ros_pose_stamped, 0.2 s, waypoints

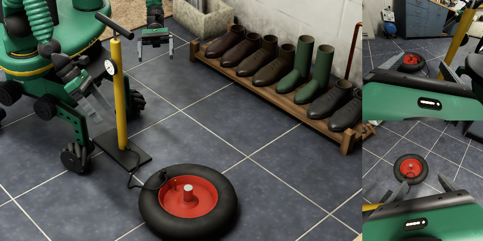R 466 -315 444, 65 5 -76, 33 -92 22, 95. L 386 162 368, 49 -85 -19, -87 -49 -9, 110. Camera 1400 -1525 1606, -37 69 -62, 88 47 0
right_pose: {position: {x: 0.4662, y: -0.3146, z: 0.4441}, orientation: {x: 0.917, y: 0.195, z: 0.345, w: 0.047}}
right_gripper: {position: 0.0953}
left_pose: {position: {x: 0.3858, y: 0.1620, z: 0.3684}, orientation: {x: 0.651, y: -0.413, z: 0.566, w: 0.293}}
left_gripper: {position: 0.1100}

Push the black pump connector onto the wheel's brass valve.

right_pose: {position: {x: 0.4906, y: -0.2997, z: 0.4197}, orientation: {x: 0.942, y: 0.172, z: 0.286, w: 0.039}}
right_gripper: {position: 0.0832}
left_pose: {position: {x: 0.3857, y: 0.1620, z: 0.3686}, orientation: {x: 0.651, y: -0.413, z: 0.566, w: 0.293}}
